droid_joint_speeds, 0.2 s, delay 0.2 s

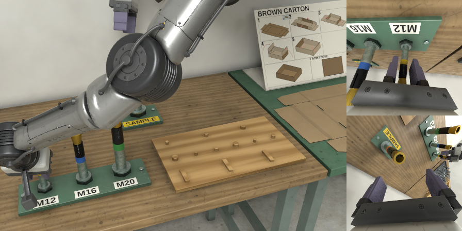R joints 31 10 -41 91 49 -94 31, 480 -1 301, -8 41 -91, -25 87 41, 94. L joints 23 33 -21 41 79 -59 -94, 495 436 85, 24 -46 -86, 89 46 0, 29. Torso joints 653. Base. Camera -68 915 672, 33 -77 -55, -92 -39 -1

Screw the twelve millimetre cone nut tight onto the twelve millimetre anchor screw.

[0.00, 0.00, 0.00, 0.00, 0.00, 0.00, 0.00, 0.00, -0.01, 0.00, -0.01, 0.03, -0.02, 0.01, 0.04, 0.83, 0.000, 0.000, 0.000, 0.00]
